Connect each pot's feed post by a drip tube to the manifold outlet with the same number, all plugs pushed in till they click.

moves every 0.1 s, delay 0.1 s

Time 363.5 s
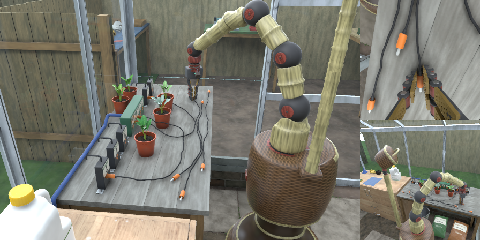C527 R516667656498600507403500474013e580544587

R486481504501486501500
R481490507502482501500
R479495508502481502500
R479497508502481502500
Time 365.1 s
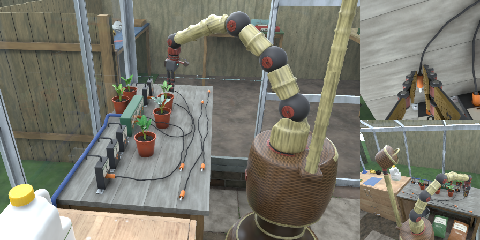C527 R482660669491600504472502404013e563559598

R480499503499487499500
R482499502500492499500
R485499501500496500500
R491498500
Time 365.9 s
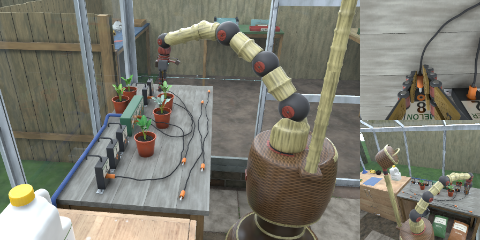C527 R471660671492600501491501400013e554568603

hold
R498498499500499500500
R494498499
R493498499
R493498499
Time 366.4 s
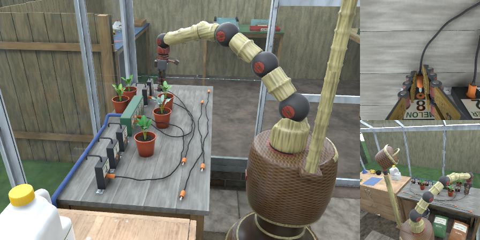C527 R469660671493600501492500400013e553570603

R494497500500500500500
R495498500
R494498500
R493498500
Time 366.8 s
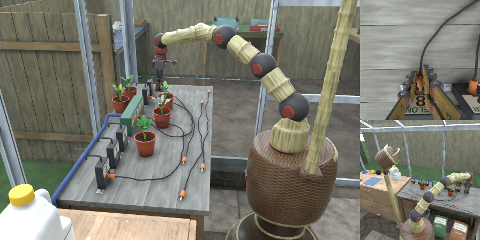C527 R466660671493600501492500400013e551573604

hold
R496499499
hold
hold
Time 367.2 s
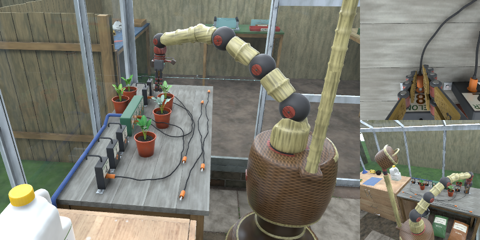C527 R465660671494600500492500400013e549575605

R493498499
R490497498
R488496498500499501500
R485495497
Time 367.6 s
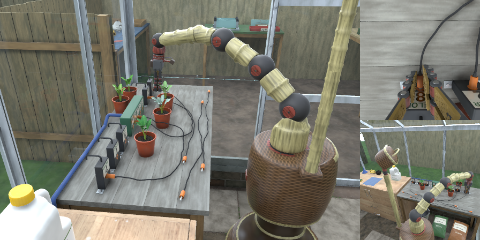C527 R464660671495600500492500400013e548577605

R484495496501498502500
R483495496
R484495497
R488495498
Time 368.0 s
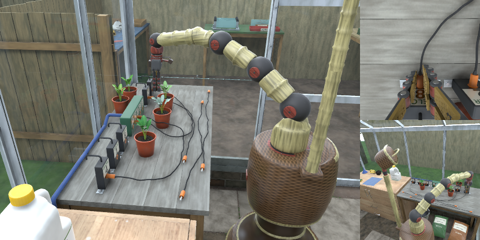C527 R463660671497600501493500400013e546580606

R493495499
R498496498501500505500
R501497498
R504498498500501504500
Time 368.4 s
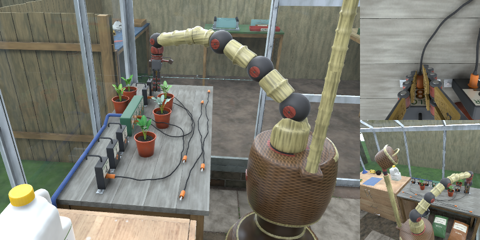C527 R463660671495600501493501400013e546579605

hold
R503497498500500501500
hold
hold
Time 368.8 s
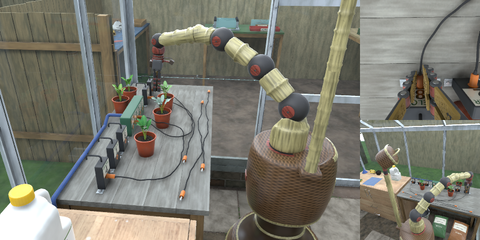C527 R463660671493600501492500400013e549575605

R503497498500500500514
hold
hold
hold
hold
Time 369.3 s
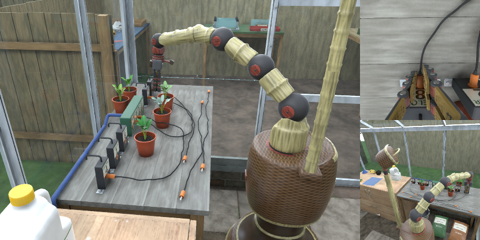C527 R463660671493600501492500400016e549575604

hold
hold
hold
R504492498
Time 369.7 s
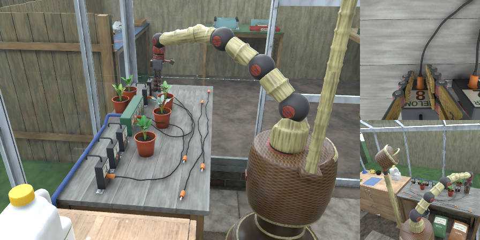C527 R463660671493600501492500400027e549575605

R509482496
R519477491501499501525
R531481484503498503500
R539487479505497505500
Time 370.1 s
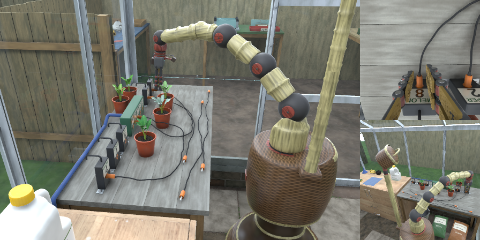C527 R467655670492600501493501400027e553569602

R541492477507494507500
R541496476509492508500
R541499476511491509500
R541498476513489509500
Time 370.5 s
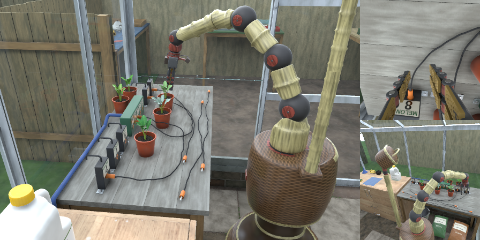C527 R485652660480597512501513401051e576545585

R541498472514489508500
R538497466513489507500
R531498458513488507500
R522498452513487507500
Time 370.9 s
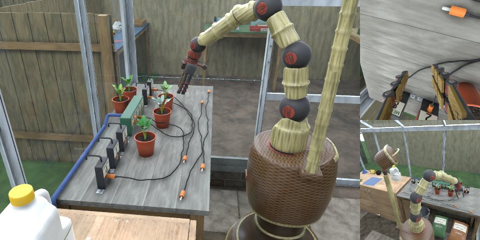C527 R500652650467591525513531406052e590536572

R512499446511487506500
R503498444508487505500
R498499443505487502500
R496499443502487498500
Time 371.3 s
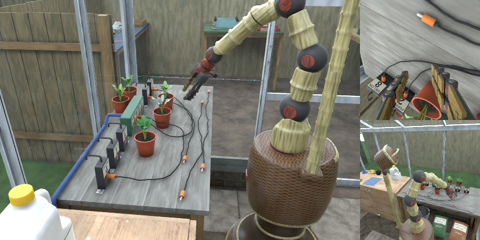C527 R506652625451581532527549417052e607531554

R495499442499486496500
R494499442498486495500
R495499442498486495500
R495499442499486496500
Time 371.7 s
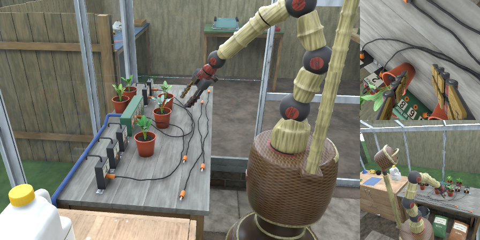C527 R504652604450583525543549424052e611530549

R495498442499485497500
R495499442499485497500
R495499442498486496500
R495498442498486494500
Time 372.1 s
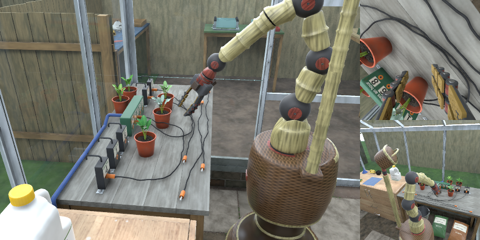C527 R502653580450586515560546435052e616530546

R495498442497485491500
R495499442496485488500
R495499443496485487500
R496499443497485486500
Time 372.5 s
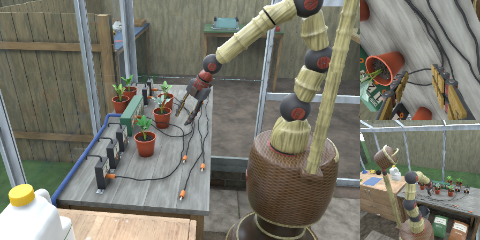C527 R501653556459591504577537448052e613529545

R497498443498485486500
R499499443498486486500
R501499443498486486500
R505499444499487486500
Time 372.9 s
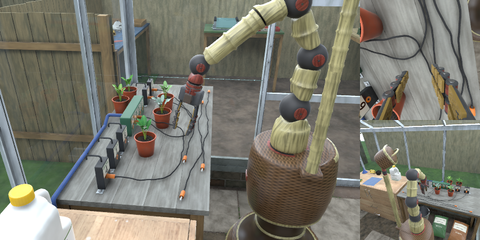C527 R499653529481598495593517467052e599530541

R508500449499490488500
R509501455499493491500
R507506469499496494500
R504511482
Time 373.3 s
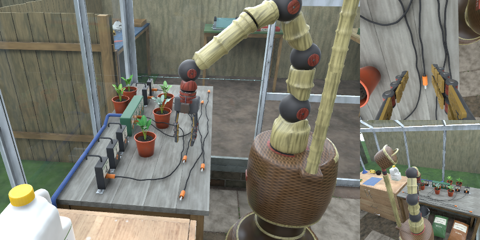C527 R502655508496600494598503480052e591532536

R503509493499500498500
hold
hold
hold
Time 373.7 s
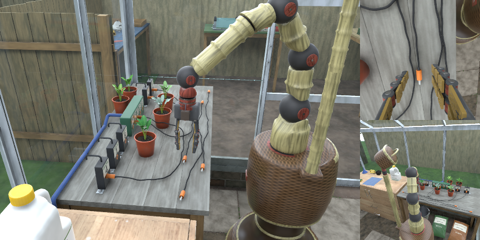C527 R503658505499600494598500481052e589533535

hold
R500499501
hold
R500499502
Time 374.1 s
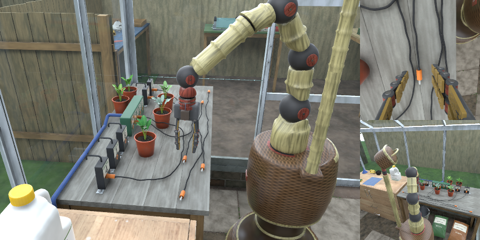C527 R503658505499600494598500481052e589533535

hold
R501499502
Re495495499
hold
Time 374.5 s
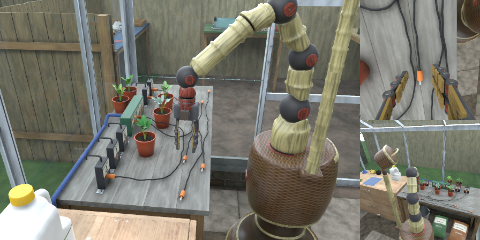C527 R503658505499600494598500481052e588533535

R501501499500500500472
R501506497499499500500
R502510497
R502512499
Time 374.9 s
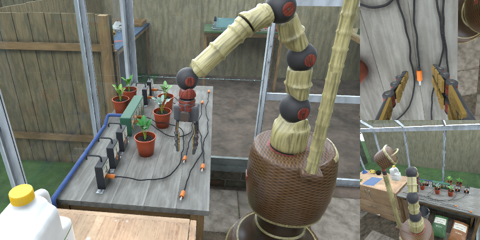C527 R503660504499600493598500482052e587533535

R501512500
R501510500
R501507501
R501504501
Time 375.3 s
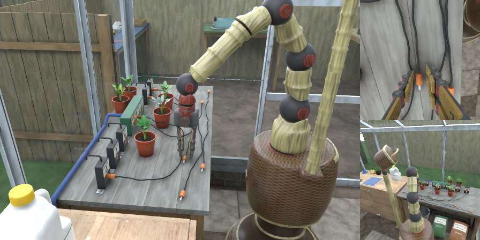C527 R503666504499600493598500482024e584534533

R501503501500500501476
R500501501
R500500501
hold
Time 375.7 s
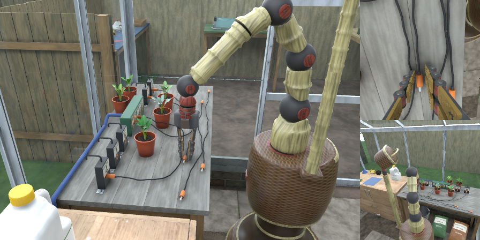C527 R503667504498600493598501482024e584534533

hold
hold
hold
hold
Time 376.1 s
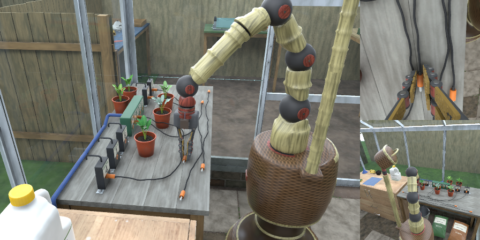C527 R502667504498600493598501482014e584535533

hold
R501488503
R501477507500501501500
R499472520499505505500
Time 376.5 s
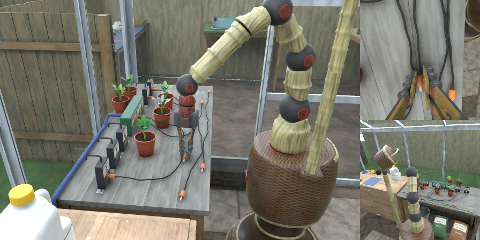C527 R502663505497600493598501481013e586533534

R498477532499509509500
R497483538498512512500
R496489537499515512500
R496492536499516511500
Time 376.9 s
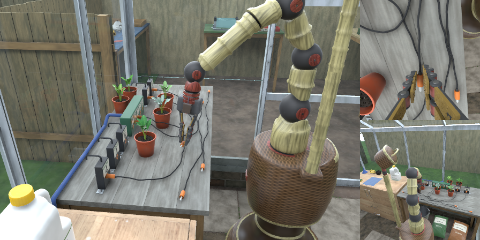C527 R501656518484598491594513468013e596530539

R497493536499516511500
R498493536499515512500
R499493537499515511500
R499494540499517509500
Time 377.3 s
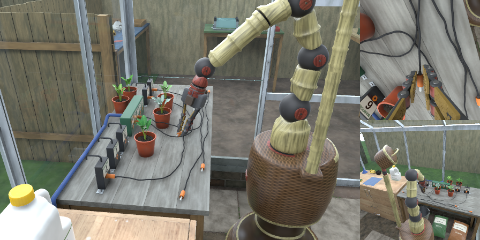C527 R499654532466594495581526448013e607529543

R499495543498518507500
R501496545498518504500
R503496547497519502500
R504497548497519500500
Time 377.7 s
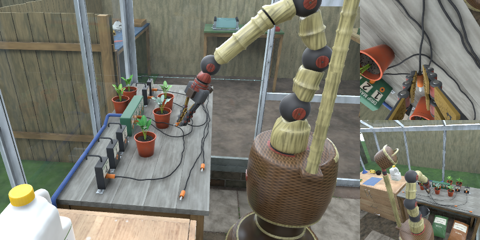C527 R499652550458591501563530428013e613528545

R505498548497519500500
R505498548497520501500
R506498547497520500500
R504499546496518497500
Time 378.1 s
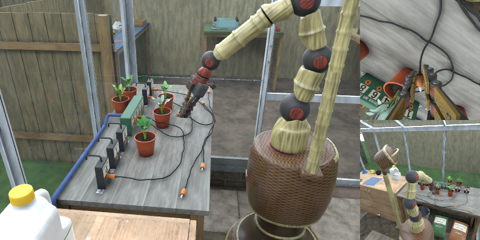C527 R501652570458591507540525412013e613528546

R501499543496517494500
R494500540495517492500
R487501535494517492500
R478502528493516491500
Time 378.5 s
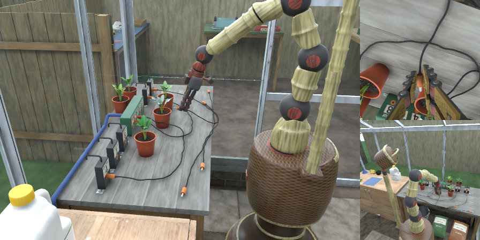C527 R499652589470595509516514402013e601530552

R472503520493515491500
R468503512493514490500
R465503507493513490500
R459505507495510491500
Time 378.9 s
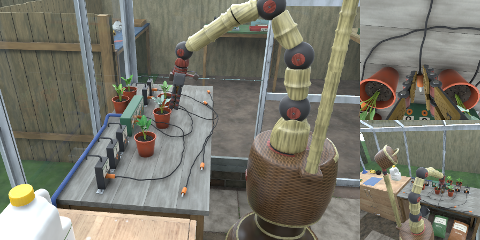C527 R487654595484599504499504400013e586533558

R454507510497506494500
R458509513498503497500
R466509515
R477507514
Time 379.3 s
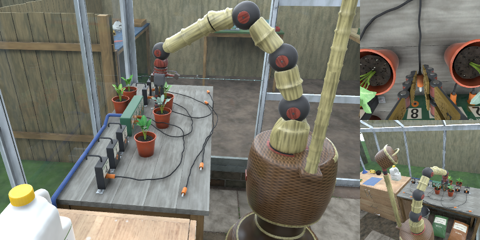C527 R467658600494600500491499400013e562546567

R485504511
R494501506
hold
hold
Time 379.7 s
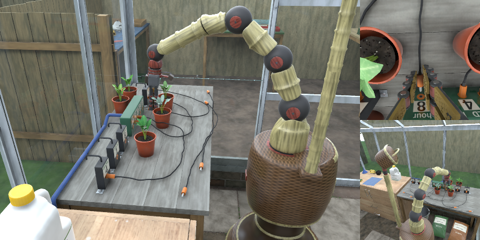C527 R463660604493600500491499400013e559548569

hold
hold
R500499500
R499498500
R496498500501499500500
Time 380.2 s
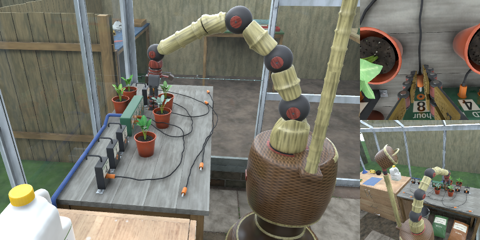C527 R463660604492600500491499400013e558549569

R494498500
R494498500
R494498501
R494498501
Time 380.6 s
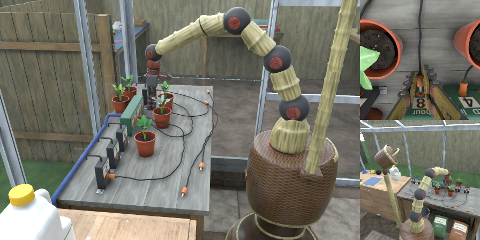C527 R461660604493600501492500400013e557550569

R494499501
R493498500
R494499500
R495499500
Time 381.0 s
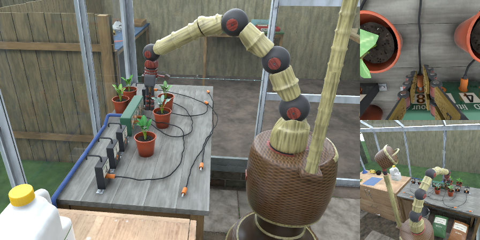C527 R458660604493600501492500400013e555551570

hold
hold
hold
R495498500
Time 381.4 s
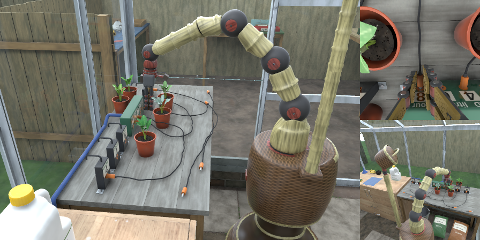C527 R457660604493600501491500400013e554552570

R491497500
R488496500500499501500
R485496499
R484496498
